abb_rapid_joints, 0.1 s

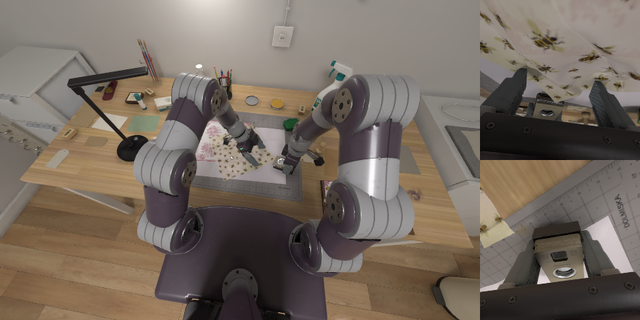R joints -6 16 27 113 -1 24 -61, 375 -156 32, -1 -1 -100, -93 37 0, 56. L joints -12 34 28 91 58 45 -140, 421 -25 22, -14 -59 -80, 97 -23 0, 88. Torso joints 575. Base. Camera 7 8 684, 49 6 -87, 13 -99 0
T_ROB_R: MoveAbsJ [-6.5,16.4,27.4,113.0,-1.3,23.7,-60.8], vmax, fine, tool0;
T_ROB_R: g_MoveTo 56.0;
T_ROB_L: MoveAbsJ [-11.8,33.7,28.1,91.0,58.1,45.3,-140.3], vmax, fine, tool0;
T_ROB_L: g_MoveTo 88.3;
Set_torso [575.3];
Set_base [0.0,0.0,0.0];

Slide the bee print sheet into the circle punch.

T_ROB_R: MoveAbsJ [-6.7,16.5,27.3,112.8,-1.2,23.9,-60.7], vmax, fine, tool0;
T_ROB_R: g_MoveTo 45.9;
T_ROB_L: MoveAbsJ [-12.0,34.0,28.4,90.9,58.5,44.7,-140.9], vmax, fine, tool0;
T_ROB_L: g_MoveTo 88.5;
